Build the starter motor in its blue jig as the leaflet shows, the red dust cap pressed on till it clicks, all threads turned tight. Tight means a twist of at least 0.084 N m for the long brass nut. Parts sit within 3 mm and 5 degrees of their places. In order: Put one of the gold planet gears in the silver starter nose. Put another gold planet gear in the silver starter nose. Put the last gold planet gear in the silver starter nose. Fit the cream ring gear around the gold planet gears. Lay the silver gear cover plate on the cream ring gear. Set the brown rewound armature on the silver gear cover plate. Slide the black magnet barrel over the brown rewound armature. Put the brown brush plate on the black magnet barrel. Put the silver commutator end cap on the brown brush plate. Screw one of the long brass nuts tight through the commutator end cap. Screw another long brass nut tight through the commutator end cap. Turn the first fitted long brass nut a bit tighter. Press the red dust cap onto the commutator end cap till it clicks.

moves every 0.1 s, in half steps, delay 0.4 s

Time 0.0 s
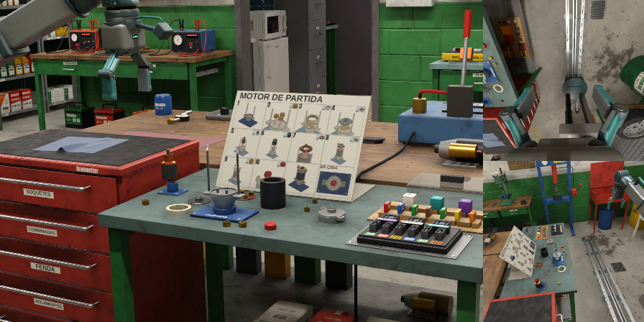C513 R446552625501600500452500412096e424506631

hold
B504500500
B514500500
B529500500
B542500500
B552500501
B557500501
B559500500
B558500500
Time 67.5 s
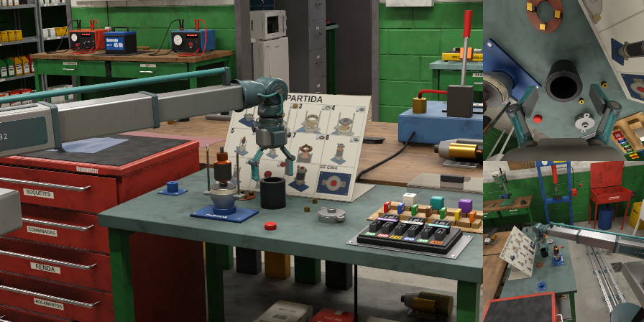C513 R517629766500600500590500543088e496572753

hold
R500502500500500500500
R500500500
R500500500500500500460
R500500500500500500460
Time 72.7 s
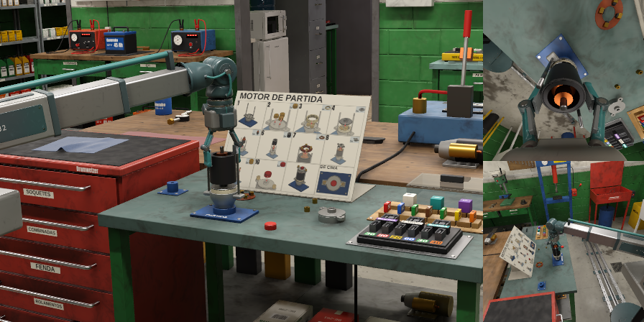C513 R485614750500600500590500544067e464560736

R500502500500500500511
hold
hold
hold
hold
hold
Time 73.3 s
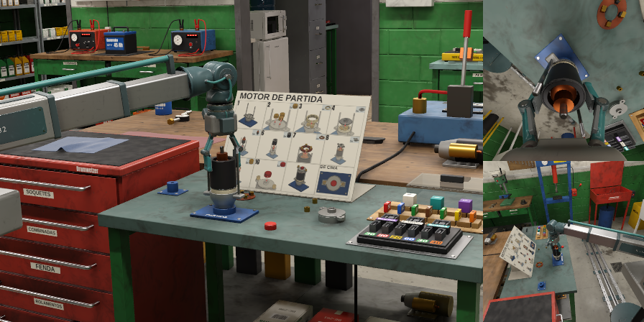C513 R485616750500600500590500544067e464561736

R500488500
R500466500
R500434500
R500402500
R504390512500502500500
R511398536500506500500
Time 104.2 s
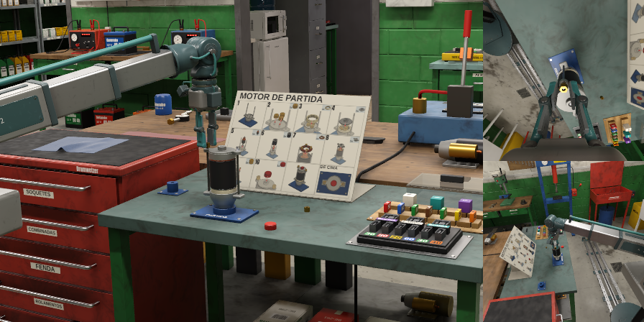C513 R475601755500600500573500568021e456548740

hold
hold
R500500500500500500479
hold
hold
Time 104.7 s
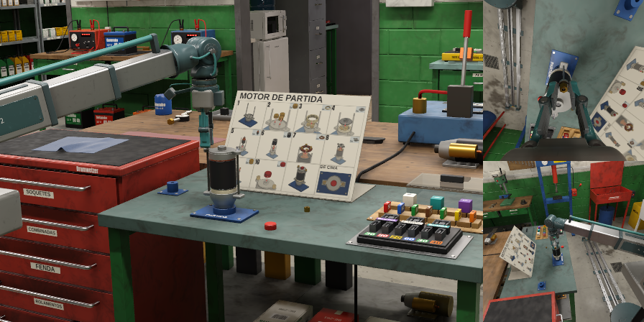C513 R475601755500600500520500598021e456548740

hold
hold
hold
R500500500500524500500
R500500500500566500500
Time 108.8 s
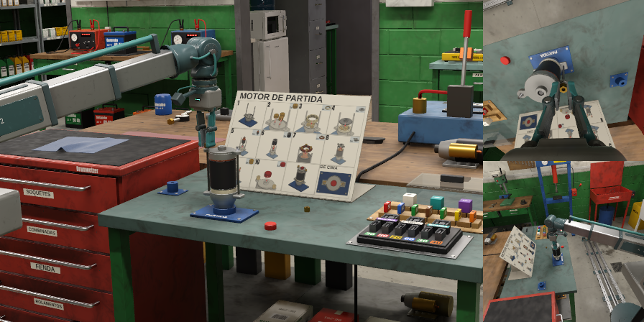C513 R475601755500600500424500566012e456548740

R500500500500412500500
R500500500500380500500
R500500500500366500500
R500500500500360500500
R500500500500358500500
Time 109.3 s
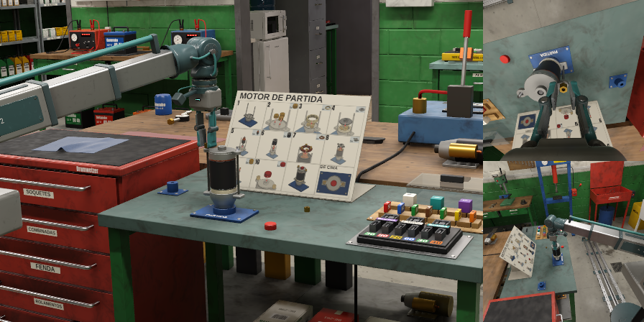C513 R475601755500600500420500561021e456548740

R500500500500358500500
R500500500500360500500
R500500500500360500500
R500500500500360502500
R500500500500358502500
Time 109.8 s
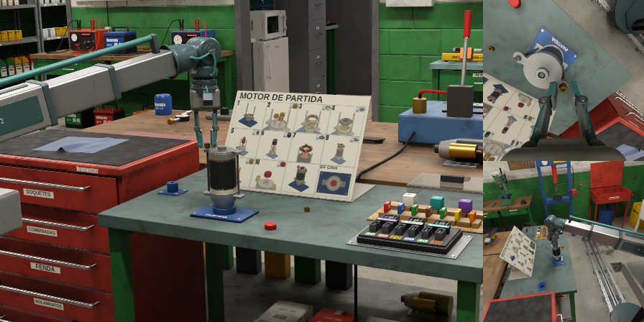C513 R475601755500600500404500474021e456548740

R500500500500358500500
R500500500500358500500
R500500500500358500500
R500500500500358500500
R500500500500358500500
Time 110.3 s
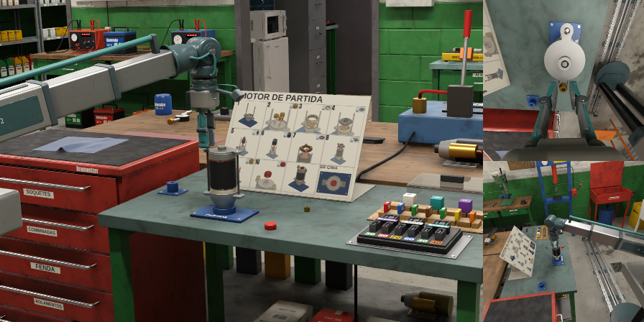C513 R475601755500600500470500405021e456548740

R500500500500360500500
R500500500500360500500
R500500500500358500500
R500500500500358500500
R500500500500358500500
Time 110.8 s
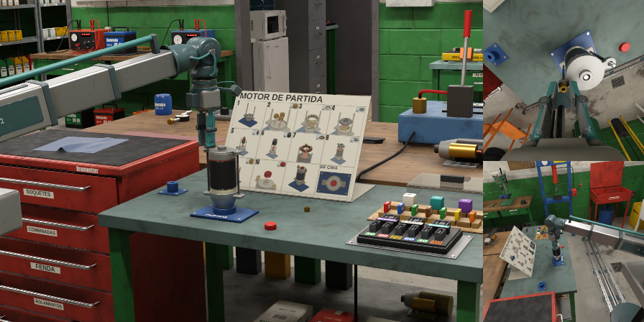C513 R475601755500600500565500424021e456548740

R500500500500358500500
R500500500500358500500
R500500500500360500500
R500500500500360500500
R500500500500366500500
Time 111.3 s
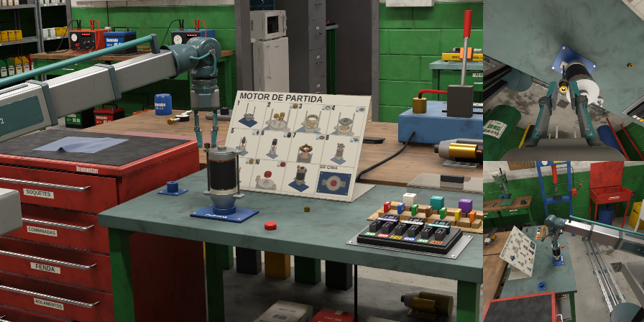C513 R475601755500600500599500514021e456548740

R500500500500402500500
hold
hold
hold
hold
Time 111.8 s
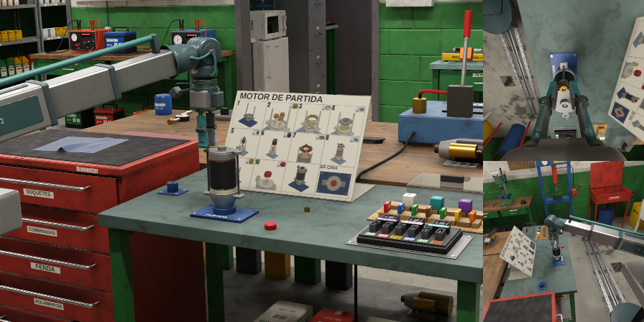C513 R475601755500600500542500591021e456548740

R500500500500500500479
hold
hold
hold
hold
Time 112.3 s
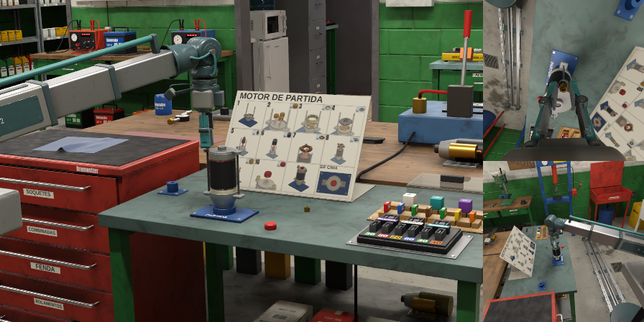C513 R475601755500600500519500598021e456548740

hold
R500500500500508500500
R500500500500544500500
R500500500500588500500
R500500500500620500500
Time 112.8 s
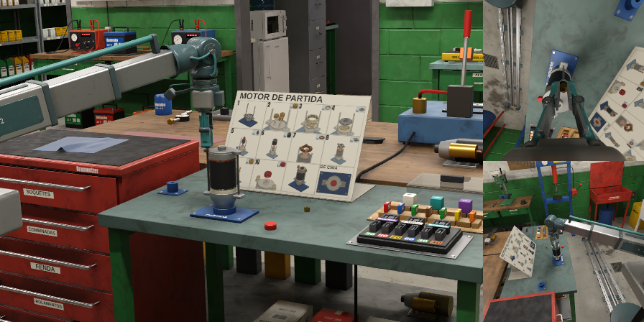C513 R475601755500600500519500598012e456548740

R500500500500634500500
R500500500500638500500
R500500500500640500500
R500500500500642500500
R500500500500642500500
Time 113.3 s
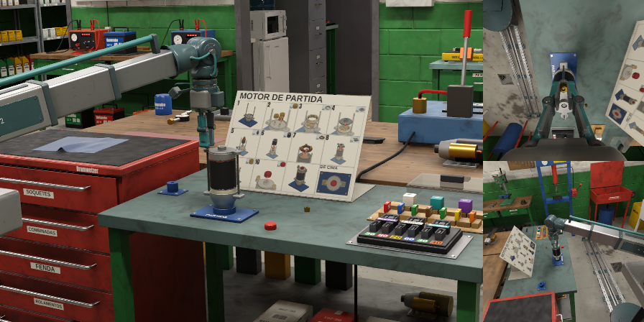C513 R475601755500600500547500588012e456548740

R500500500500642500500
R500500500500642500500
R500500500500642500500
R500500500500642500500
R498500500500640500500
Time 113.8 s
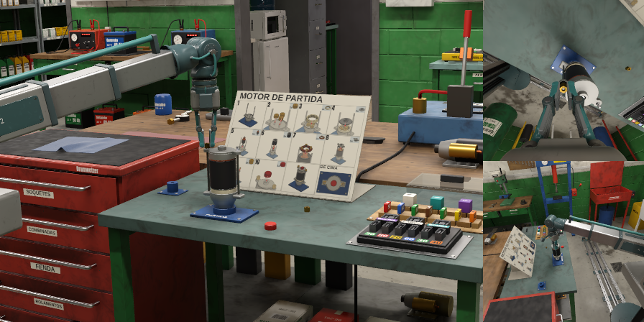C513 R476601755500600500600500499012e456549740

R498500500500640500500
R498500500500642500500
R500500500500642500500
R500500500500642500500
R500500500500642500500
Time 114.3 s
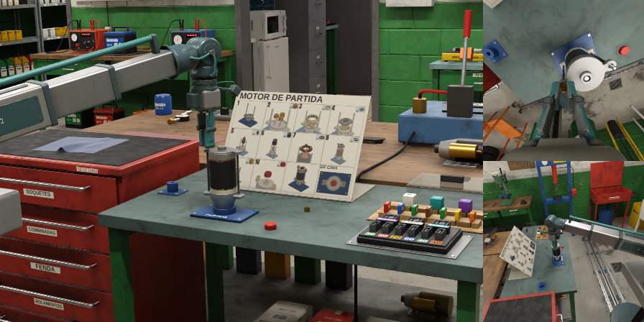C513 R476601755500600500553500415012e456549740

R498500500500642500500
R498500500500642500500
R498500500500640500500
R498500500500640500500
R500500500500640500500
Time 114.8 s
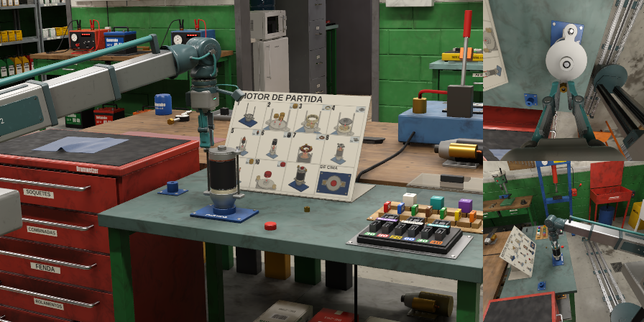C513 R476601755500600500456500410012e456549740

R500500500500642500500
R500500500500642500500
R500500500500634500500
R498500500500598500500
hold
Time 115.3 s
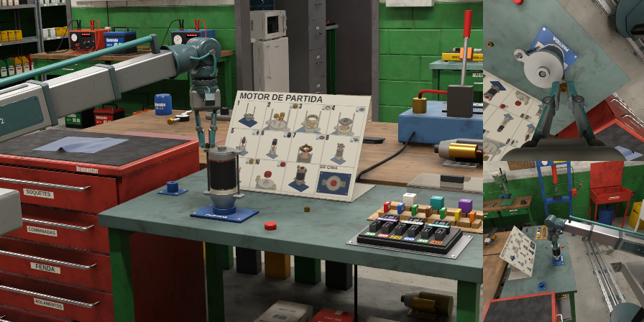C513 R476601755500600500401500488012e456549740

hold
hold
hold
hold
R500500500500500500510
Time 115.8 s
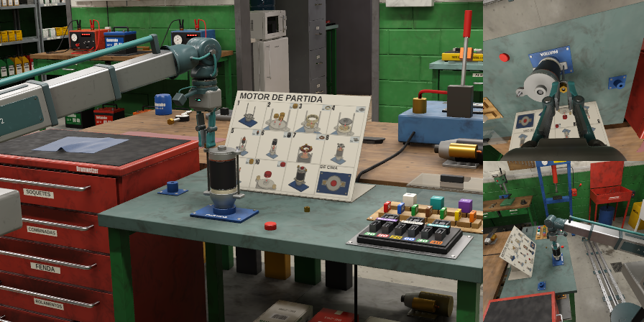C513 R476601755500600500423500564012e456549740

R500500500500500500509
hold
hold
hold
hold
R500500500500476500500
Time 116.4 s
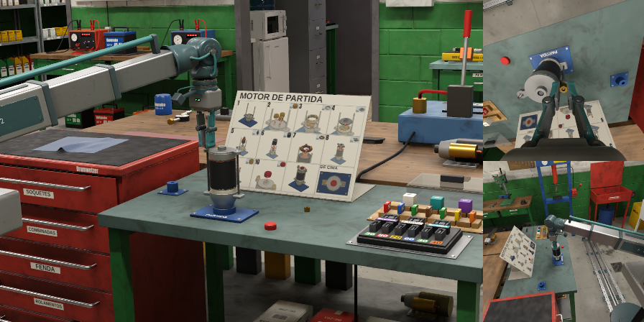C513 R476601755500600500425500566012e456549740

R500500500500432500500
R500500500500394500500
R500500500500370500500
R500500500500362500500
R500500500500360500500
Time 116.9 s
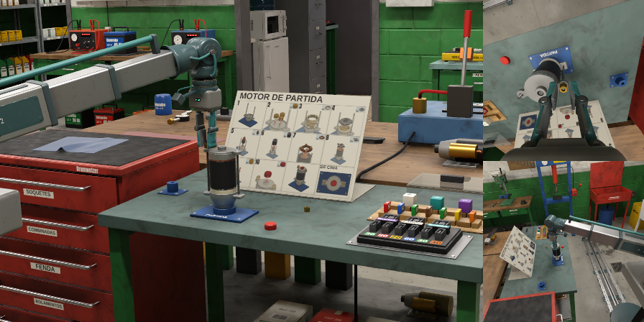C513 R475601755500600500423500564021e456549740

R500500500500360500500
R500500500500360500500
R500498500500358500500
R500498500500358500500
R500500500500358502500
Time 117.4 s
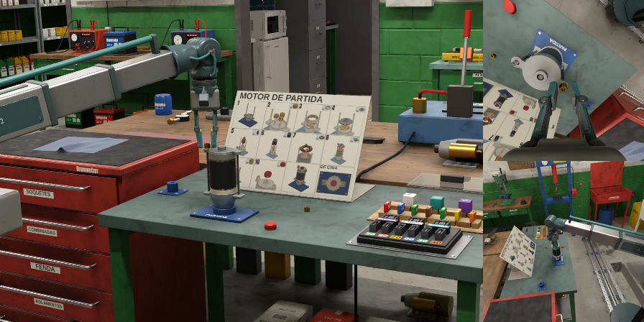C513 R475601755500600500401500484021e456549740

R500500500500358502500
R500500500500358500500
R500500500500358500500
R500500500500360500500
R500500500500360500500
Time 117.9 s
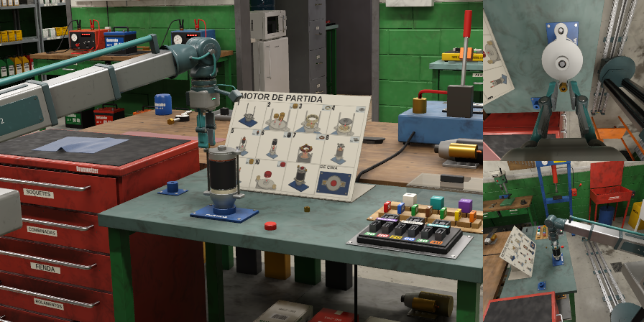C513 R475601755500600500461500408021e455549740

R500500500500358500500
R500500500500358500500
R500500500500358500500
R500500500500358500500
R500500500500358500500
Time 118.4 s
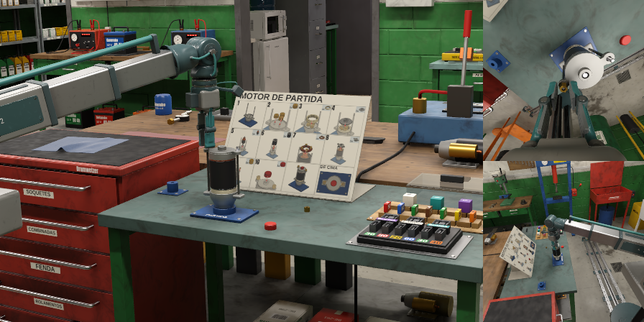C513 R475601755500600500557500418021e456549740

R500500500500360500500
R500500500500360500500
R500500500500360500500
R500500500500358500500
R500500500500358500500
